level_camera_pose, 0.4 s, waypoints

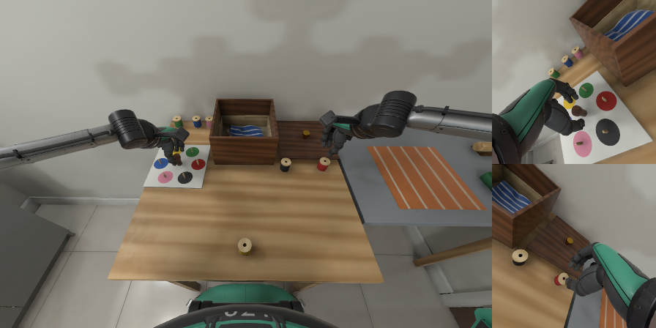R 245 399 376, -1 100 -1, 1 1 100, 22, tips 15 29 124, 23 65 125, 6 66 125, -10 40 66, -22 38 59. L -224 450 395, 0 100 -1, -3 -1 -100, 44, tips 15 -18 125, 24 -76 126, 6 -77 125, -10 -40 66, -21 -39 59. Base. Head 0 45. Camera 500, 0 78 62, 100 0 0
R561600344499600499501501600022t500500500i500500500m500500500r500500500l500500500 L444613349500600499497499400044t500500500i500500500m500500500r500500500l500500500 B500500500 E500500

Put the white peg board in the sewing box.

R561600344499600499501501600031t500493500i500507500m500506500r500500501 L444613349500600499497499400035t500493500i500506500m500505500
